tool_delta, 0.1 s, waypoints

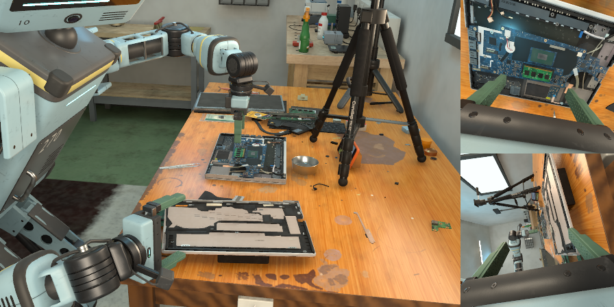R -87 486 762, 55 11 83, 0 99 -14, 110. L 42 509 1347, 0 100 0, -11 0 -99, 110. Base. Camera 597, 1 40 92, 100 -3 0

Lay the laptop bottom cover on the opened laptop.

R497528533499500500500 L500500500500500500500 B500500500
